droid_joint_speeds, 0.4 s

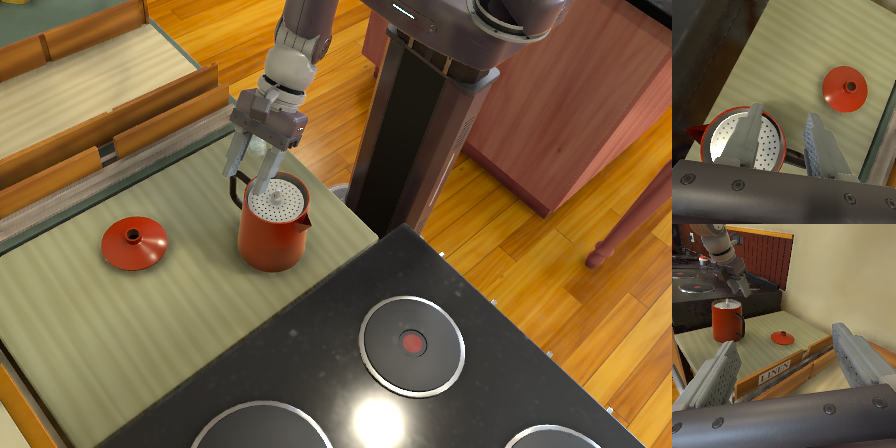R joints 88 71 4 111 -131 -82 156, 232 -351 283, 71 70 -7, 68 -66 33, 94. L joints -28 32 44 98 -130 28 -7, 448 70 197, 52 13 -85, 26 -97 1, 44. Torso joints 890. Base. Camera 835 505 930, -48 -32 -81, -71 69 15

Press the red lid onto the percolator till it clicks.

[0.00, 0.00, 0.00, 0.01, 0.00, 0.00, -0.01, 0.00, -0.06, 0.80, -0.58, -0.60, 0.58, -0.20, -0.70, 0.54, 0.000, 0.000, 0.000, 0.000]
